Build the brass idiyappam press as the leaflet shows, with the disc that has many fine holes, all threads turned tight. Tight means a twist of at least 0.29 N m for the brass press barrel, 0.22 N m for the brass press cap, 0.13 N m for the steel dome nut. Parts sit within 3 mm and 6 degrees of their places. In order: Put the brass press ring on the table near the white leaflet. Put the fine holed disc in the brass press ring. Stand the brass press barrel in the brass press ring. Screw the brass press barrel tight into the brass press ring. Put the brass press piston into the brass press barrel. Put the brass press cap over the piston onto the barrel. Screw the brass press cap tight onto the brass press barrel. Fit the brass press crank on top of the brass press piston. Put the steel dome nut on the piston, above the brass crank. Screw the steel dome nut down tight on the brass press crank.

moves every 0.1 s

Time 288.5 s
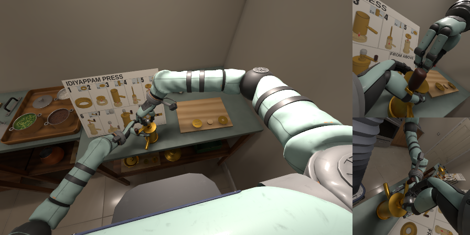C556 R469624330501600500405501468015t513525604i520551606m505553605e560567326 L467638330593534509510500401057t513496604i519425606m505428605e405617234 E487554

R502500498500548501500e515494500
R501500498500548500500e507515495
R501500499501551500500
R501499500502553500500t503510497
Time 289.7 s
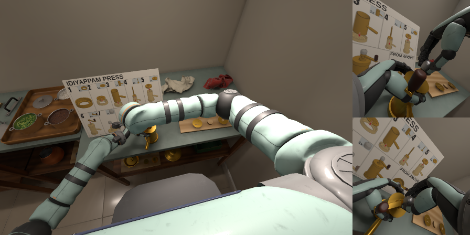C556 R470625330500600500508500600015t514524604i520551605m505552604e542582319 L468638330593534509510500400057t513496604i520426605m505429605e406617234 E487554

hold
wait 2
Rt500505499i499497499m500498499
Rt501500500i500499500m500499500 L502499499
R502499499t500499500i500501500m500501500
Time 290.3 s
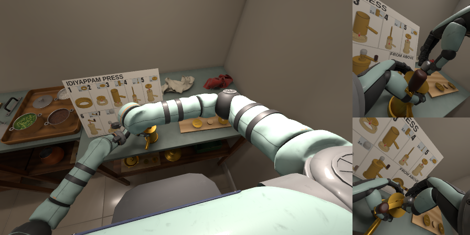C556 R469625330501600500508499600017t514523604i520551606m505553605e541582319 L467638330593534509510500401057t513496604i520426605m505429605e405617234 E487554

Rt500499500i500502500m500502500
Rt500498500i500503500m500503500
Rt500497500i500503500m500503500
Rt500494500i500509500m500506500
Rt499496500
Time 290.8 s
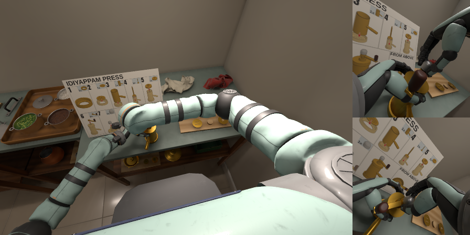C556 R469625330501600500508500600025t514520604i520556606m505557605e541582319 L467638330593534509510500401057t513496604i520426605m505429605e405617234 E487554

Rm500504500
hold
hold
hold
R501498499500494500500
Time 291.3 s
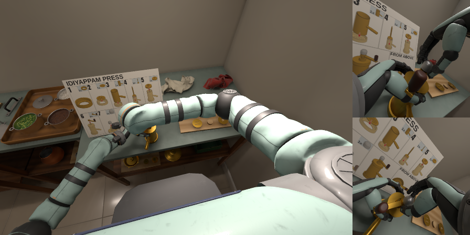C556 R469625330501600500508500600032t513517604i520562606m506561605e541582319 L467638330593534509510500401057t513496604i520426605m505429605e405617234 E487554

R501498499500482500500e515495506
R502499499499468500500
R502499499499456501500
R502498499500449501500
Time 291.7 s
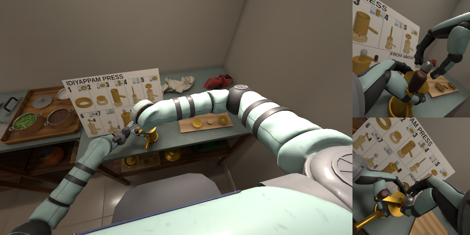C556 R469625330501600500463500593032t513517604i520562606m506561605e552579322 L467638330593534509510500401057t513496604i520426605m505429605e405617234 E487554

R502498500500447501500
R502498500499446500500e529476508
R502498499499446500500
R501499499499447501500
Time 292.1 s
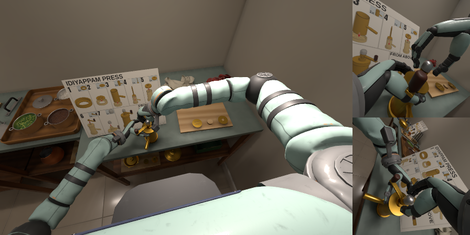C556 R470625329502600501407501536032t513517604i520562606m505561605e564570325 L467637330593534509510500401057t513496604i520426605m505429605e405617234 E487554

R501498501499449501500
R500497501499450501500
R500497500499448501500
R500497499499446501500
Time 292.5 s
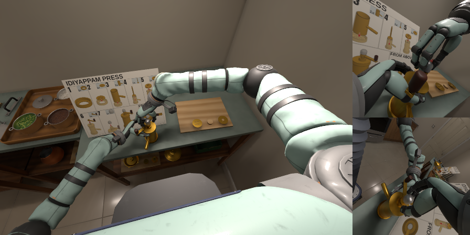C556 R470624330501600501408501460032t513517604i520562606m505561605e559567326 L467637330593534509510500401057t513496604i520426605m505429605e405617234 E487554

R500498498499446501500
R500498498500447500500
R501498499500447500500
R501499499500446500500
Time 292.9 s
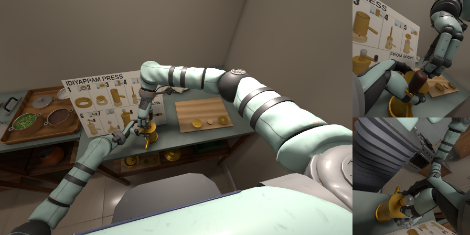C556 R469624330499600499467499406032t513517604i520562606m505561605e540568324 L467637330593534509510500401057t513496604i520426605m505429605e405617233 E487554

R501499499501446500500
R502498499501447499500
R502498499502447499500
R502498499502447500500e464489483
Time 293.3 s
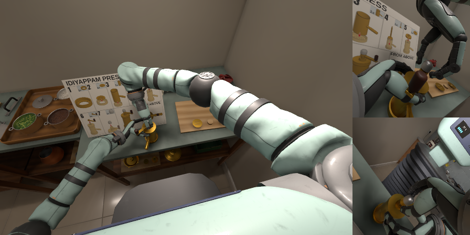C556 R470624330499600498546499411032t513517604i520562606m505561605e519566317 L468637330593534509510500401057t513496604i520426605m505429605e405617233 E487554

R502498499502446499500e474486487
R502498500502446499500e485487493
R502498499501447500500e496491500
R502498499501447500500e504494505
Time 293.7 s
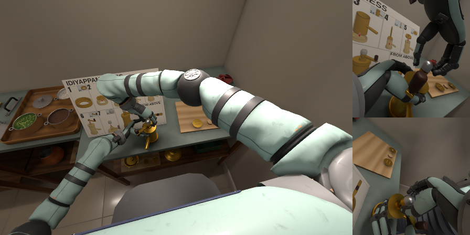C556 R470624330500600499597500474032t513517604i520562606m505561605e513560314 L468637330593534509510500401057t513496604i520426605m505429605e406617234 E487554

R502498499501447500500e510495508
R502499499500448500500
R502499499500448500500
R501499499500452500500
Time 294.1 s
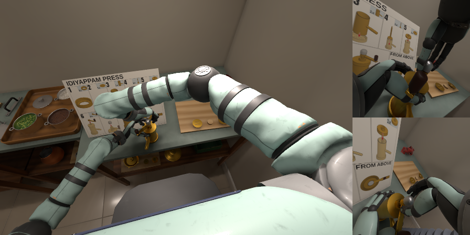C556 R470625330500600500585500553032t513517604i520562606m505561605e521562319 L468638330593534509510500401057t513496604i520426605m506429605e406617234 E487554

R501498499500462500500
R502498499500475500500
R501499499500489500500
hold
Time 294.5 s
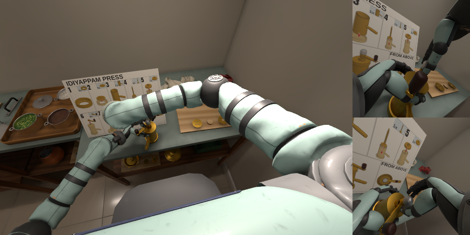C556 R469624330501600500557500582032t513517604i520562606m505561605e528570320 L467638330593534509510500401057t513496604i520426605m505429605e405617234 E487554

R501499499
hold
hold
Lt501484500i499512500m500507499
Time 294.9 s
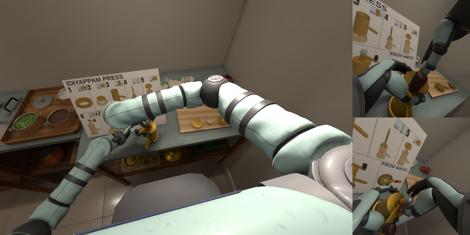C556 R470624330501600500557500582032t513517604i520562606m505561605e529570320 L468638330593534509510500401057t513496604i520426605m505429605e405617234 E487554

R503498499
hold
hold
hold
Rt500505500i500494500m500496500
